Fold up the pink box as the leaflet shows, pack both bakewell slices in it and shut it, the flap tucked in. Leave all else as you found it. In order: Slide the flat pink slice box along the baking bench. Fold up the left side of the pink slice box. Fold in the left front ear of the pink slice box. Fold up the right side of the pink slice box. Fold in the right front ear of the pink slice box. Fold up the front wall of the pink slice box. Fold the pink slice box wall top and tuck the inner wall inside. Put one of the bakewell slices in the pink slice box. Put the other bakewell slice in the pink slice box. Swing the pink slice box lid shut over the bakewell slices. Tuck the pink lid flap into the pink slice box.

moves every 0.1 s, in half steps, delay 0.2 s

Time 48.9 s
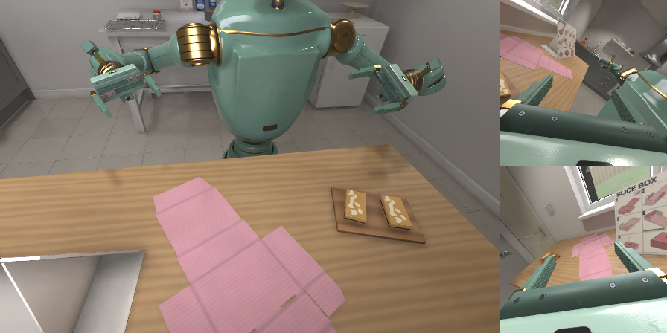C542 R436570377561507421421516440110e406586490 L573568397406507465465461585110e645592480

hold
B498498499
B494492495
B489484490
B484476486
B479470483
B476466480
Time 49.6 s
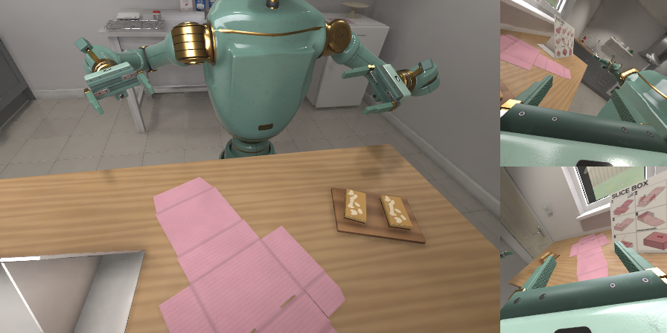C542 R426570381559507420420516442110e399586494 L564568398406507468468461586110e637592479

B474464478
B473464478
B474465479
B478468482
B482474485
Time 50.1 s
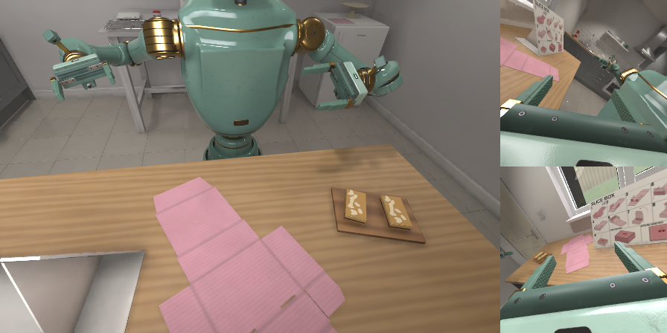C542 R396570395553507415416516449110e379586510 L535568401403507475474461588110e615592476

B486481489
L504500501 B492489493
hold
hold
R503498500
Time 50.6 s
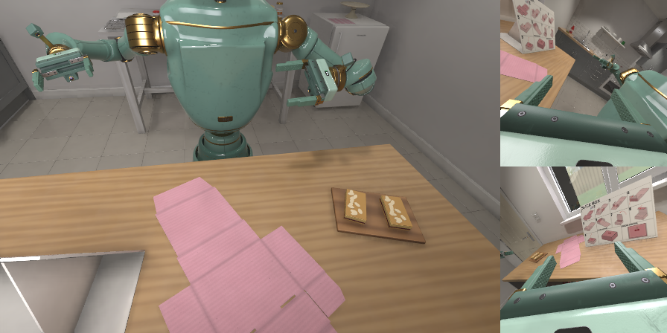C542 R383570402550506414414516452110e369586517 L522568403403507479478461589110e604592475

hold
hold
hold
R511510480499486504478e475520464 L482520462502494491494
R520518462498470509460e449530433 L462538423504486483488
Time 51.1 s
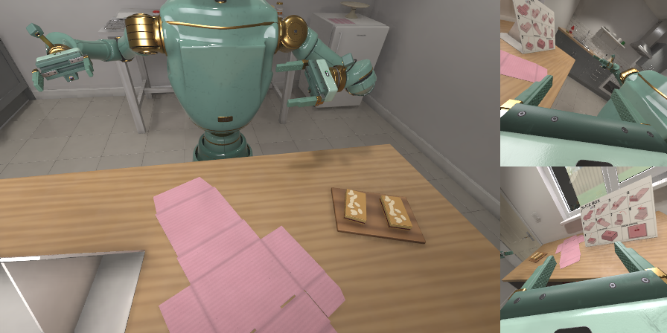C542 R383570401550507414414516452110e369586517 L522568403403507479478461589110e604592475

R533522455498464509461 L452546403505482478500
R550520466498464509470 L455548405503482477494
R565516480498466512500 L460548409503482477500
R570516487498466512479 L460548406503482477494
R566518488497464510500 L461548402504480475500
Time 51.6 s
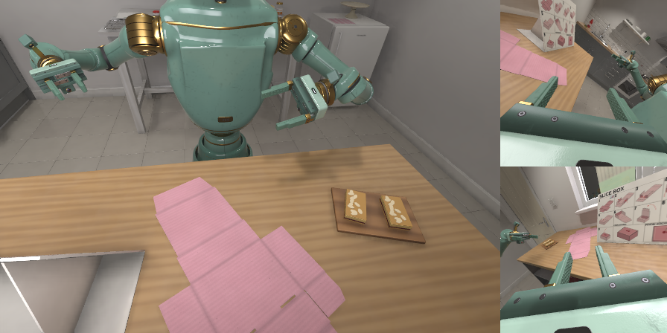C542 R394575393573510432431508428044e357590500 L511580381409525467459463584092e598592455

R560520489497464510486 L461548402504480475494
R558526485498468512500 L465546403503480474500
R560534476502472514492 L468546403504480473493
R569542465504482514500 L469546401504478473500
R576546456506492515500 L469546401504478473493
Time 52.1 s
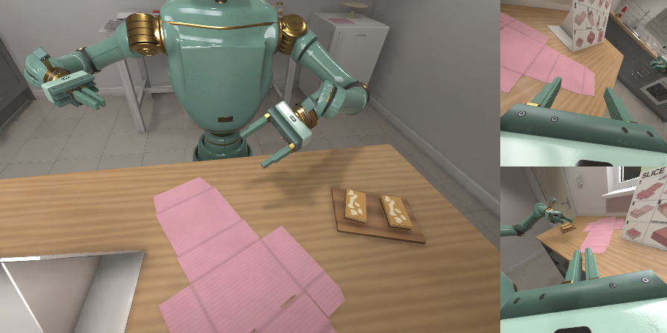C542 R411581389588518457456501410000e347586482 L502592355423546455439471574073e586587435

R580548451506498515500 L472546401504478473500
R580548449506502515500e474432395 L475544400504478473492
R581548447504504514500 L476544399505476471500
R581546450506504512500 L476540399504476470492
R569538455504504511500 L480534410504478473500
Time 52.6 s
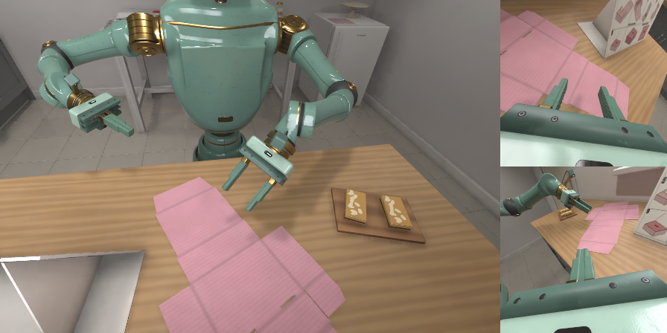C542 R430593377587530461459500409000e341576461 L495604331443562446423483562058e570582421

R560536461504506511500 L484530421502480476500
R560540461506506512500 L487522436501484480500
R568542460506504512500 L492512465500490487500
R567536461504504511500
R544522477
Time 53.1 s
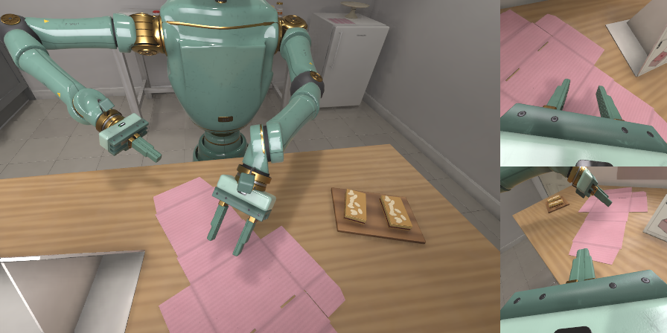C542 R449605365582543461457500410000e350550422 L490612311467574442412499548050e537571409

R519508489
hold
hold
hold
hold
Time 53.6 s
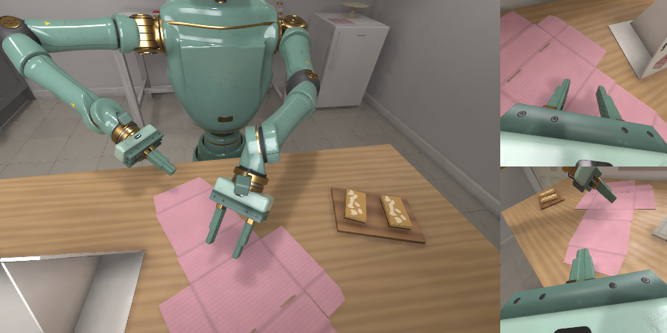C542 R455609362580545460456500410000e356549414 L490612310468574441412500547050e537571409

L500498500
hold
R499496502
hold
R500498503
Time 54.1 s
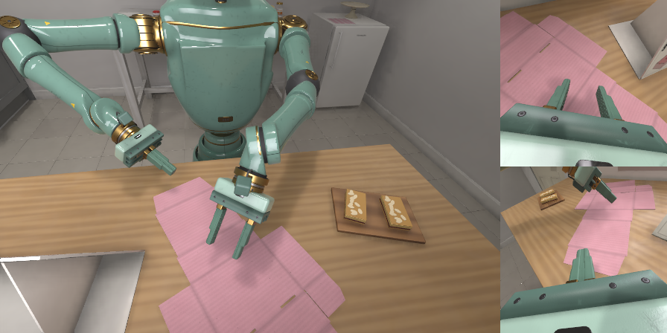C542 R455608362580545460455500410000e355549414 L491612310468574441412500547050e537570409

hold
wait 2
R494498501
R488496498499500502500
R478492495499502502500
R469488493497502503500
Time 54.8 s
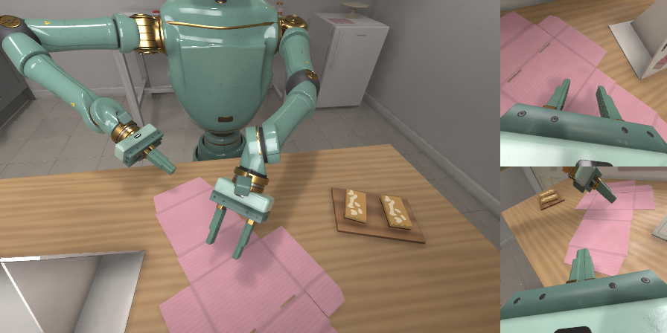C542 R454608362580545460455500410000e355548415 L491612310468574441412500547050e537570409

R461486494497504503500
R453486495496506502500
R447486496496506502500
R446488497497506503500e476496542
R446490500499506502500e472512547
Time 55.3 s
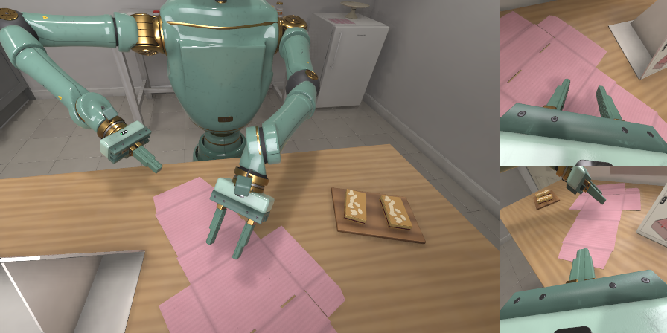C542 R444605360577546456452497412000e350546423 L491612310468574441412500547050e537570409

R449494503500506500500e475526554
R454496507503506500500e476532550
R464502510503506500500e478538544
R476508511504506498500e484544539 Le500504500
R488512511505504497500e491552531
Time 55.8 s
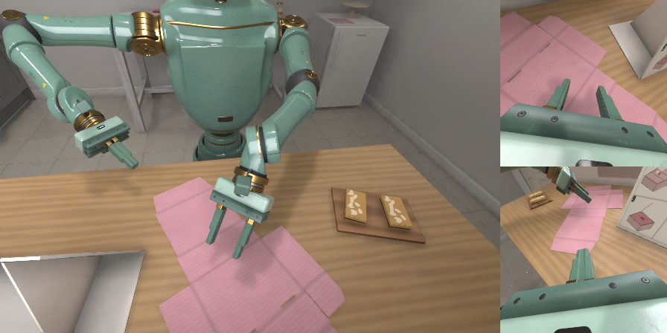C542 R431603361575546452448496415000e343553437 L490612310468574441412500547050e536570409

R505514509504500495500e499560520
R518516509504498495500e502562510
R532512508503498497500
R541512507504496498500
R546510503503494500500e518556481
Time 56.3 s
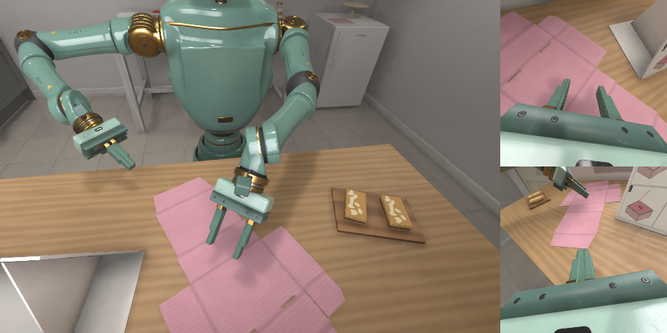C542 R432607363576544453447501415000e342568441 L491612310468574441412500547050e537571409

R550506502500494500500e521546473
R553500501500494500500e522538469
R552500503500494500500e523532468
R546496501499494502500e522524469
R540496501497494503500e520518472
